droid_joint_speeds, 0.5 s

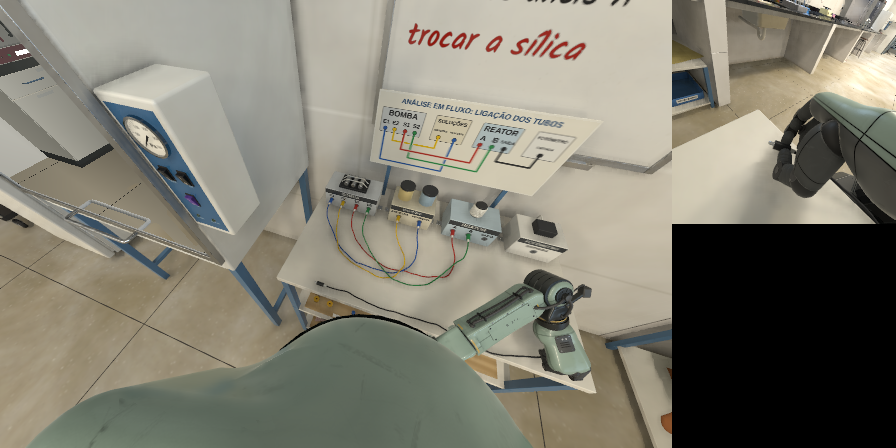R joints 44 26 86 -43 -105 102, 396 -516 30, 13 -29 -95, -90 -43 1, 0, tips 21 42 127, 26 67 129, 8 53 80, -13 49 72. Torso joints 583. Base. Camera 100 25 756, 58 21 -79, 34 -94 0

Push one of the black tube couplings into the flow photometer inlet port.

[-0.19, 0.11, -0.17, 0.04, 0.39, -0.30, 1.00, 0.002, 0.009, -0.006, 0.002, -0.008, -0.006, 0.000, 0.001, -0.005, 0.000, 0.002, -0.006, 0.000, 0.000, 0.000, 0.000]
